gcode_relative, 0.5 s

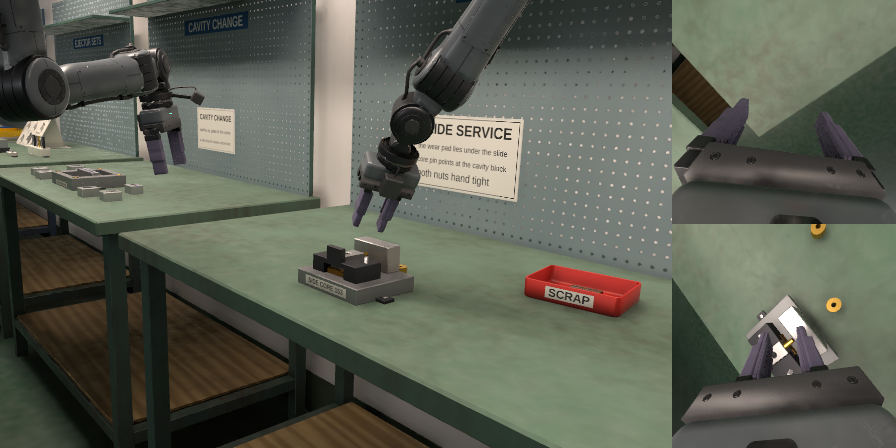R 247 -306 117, 30 35 -89, 36 -90 -24, 36. L 426 163 179, 11 -14 -98, -99 -6 -10, 94. Base. Camera -834 -458 336, 96 19 -20, 20 -98 2

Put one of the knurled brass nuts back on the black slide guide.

T1 G91 G1 X61.7 Y-48.4 Z-40.1 A-18.6 B15.5 C-34.0 S35.6
